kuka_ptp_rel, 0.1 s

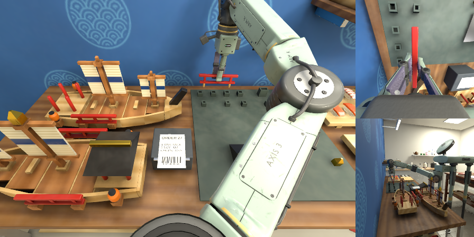R joints 47 107 -82 61 -75 110 -72, 800 -153 143, -11 3 -99, -99 0 11, 10. Torso joints 619. Base. Head 0 46. Camera 237 0 490, 70 0 -72, 0 -100 0

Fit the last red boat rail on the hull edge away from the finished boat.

PTP_REL {A1 -3.00, A2 0.30, A3 -0.11, A4 -0.79, A5 0.92, A6 0.75, A7 2.55}
GRIP(0.3)
